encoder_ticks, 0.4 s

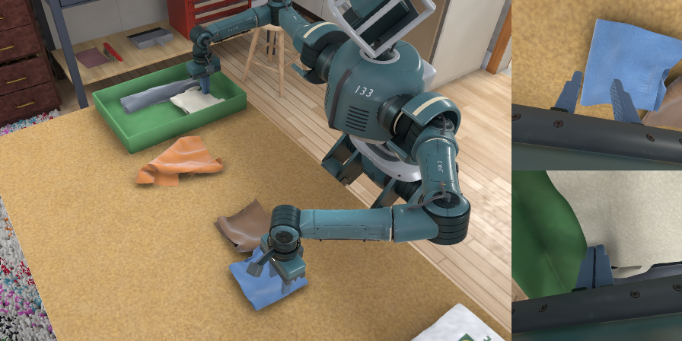R joints 99 106 -104 106 -94 86 -93, 284 -546 25, -1 0 -100, 100 8 -1, 1. L joints 103 51 -109 91 -80 80 38, 501 281 61, 0 -4 -100, 0 -100 4, 40. Torso joints 278. Base. Camera 871 787 999, -37 -62 -69, -86 51 1
3177,3249,861,3257,981,3029,986,1,3221,2625,802,3086,1138,2953,2482,40,278,0,0,2048

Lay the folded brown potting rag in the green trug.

3225,3252,877,3264,986,3094,990,46,3220,2625,802,3085,1138,2952,2481,40,279,0,0,2048
